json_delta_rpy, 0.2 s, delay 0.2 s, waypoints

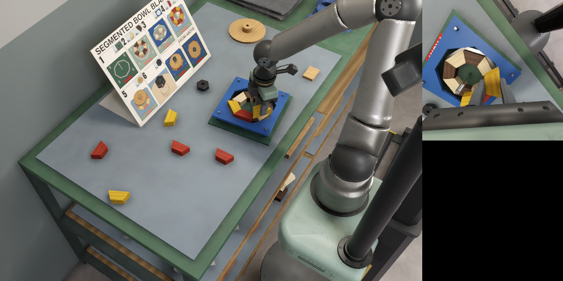R 370 -125 104, -1 0 -100, -79 61 1, 29. Camera -18 739 1162, 34 -50 -80, -84 -55 -1

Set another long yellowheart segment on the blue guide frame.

{"arm": {"position": {"x": 0.6, "y": -1.4, "z": -2.5}, "rotation": {"roll": -0.2, "pitch": 0.0, "yaw": 0.2}, "grip": 0.16}}
